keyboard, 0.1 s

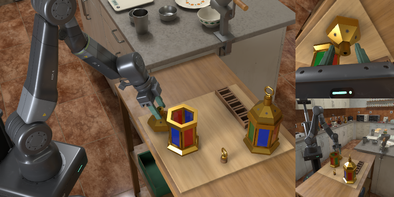R -38 1076 1121, 39 92 -10, 25 0 97, 50. Base. Camera 1976, -5 67 74, 100 8 0

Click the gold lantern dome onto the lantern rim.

> x37
